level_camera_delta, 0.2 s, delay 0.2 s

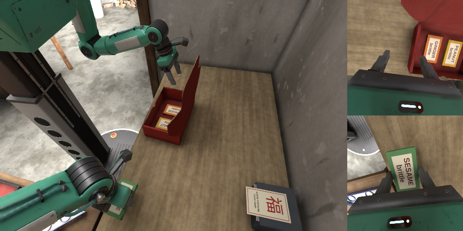R -179 559 133, 2 100 7, 94 0 -34, 60. L -5 507 637, 32 94 -11, -32 0 -95, 73. Base. Camera 633, -3 78 63, 100 3 0

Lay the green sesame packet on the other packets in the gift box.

R522477559500553500498 L500500500
